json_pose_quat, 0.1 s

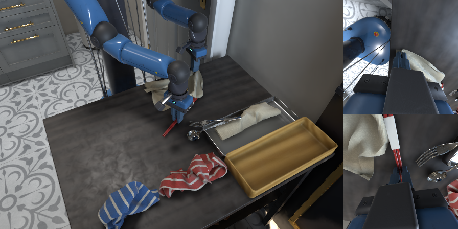R 541 26 20, 0 0 -100, 88 47 0, 11. L 318 235 19, 0 0 -100, 100 -4 0, 3. Base. Camera 1106 -290 790, -58 30 -76, 46 89 -1
{"right": {"position": [0.541, 0.026, 0.020], "rotation": [0.001, 0.515, 0.857, -0.001], "gripper": 0.011}, "left": {"position": [0.318, 0.235, 0.019], "rotation": [0.002, 0.721, 0.693, 0.002], "gripper": 0.003}, "base": [0.000, 0.000, 0.000]}

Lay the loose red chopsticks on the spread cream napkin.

{"right": {"position": [0.543, 0.021, 0.021], "rotation": [0.001, 0.508, 0.862, -0.001], "gripper": 0.007}, "left": {"position": [0.318, 0.235, 0.018], "rotation": [0.001, 0.721, 0.693, 0.001], "gripper": 0.005}}
